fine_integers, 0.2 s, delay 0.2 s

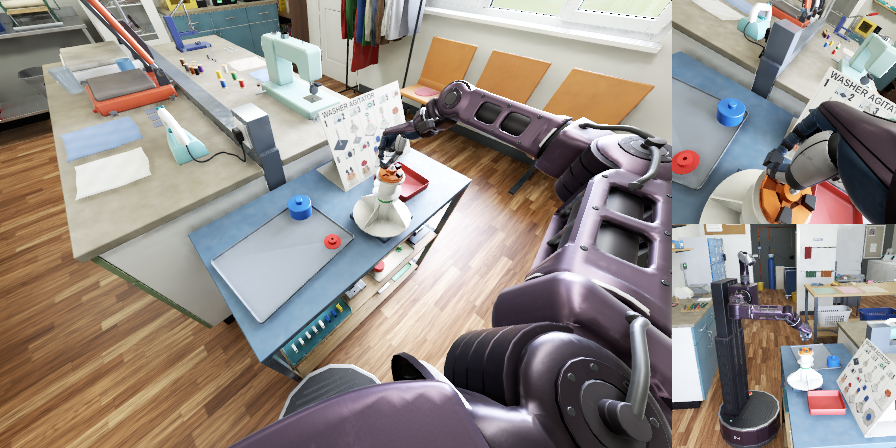R 535 -334 1062, -8 27 -96, 94 33 2, 2, tips 13 29 104, 13 49 105, 6 38 54, -8 35 48, -18 35 44. Base. Head -22 51. Camera 121 -31 1422, 58 -23 -78, -37 -93 0
53530,-33408,106235,-16780,-23752,-2659,238,1272,2857,10435,1320,4925,10527,575,3784,5409,-812,3522,4838,-1816,3487,4360,0,0,0,-3759,8983

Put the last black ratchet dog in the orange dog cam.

53581,-34750,102981,-16448,-23881,-2639,0,1352,3633,10221,1412,4156,10265,570,3729,5434,-826,3450,4918,-1791,3490,4349,-4,6,0,-3754,8982
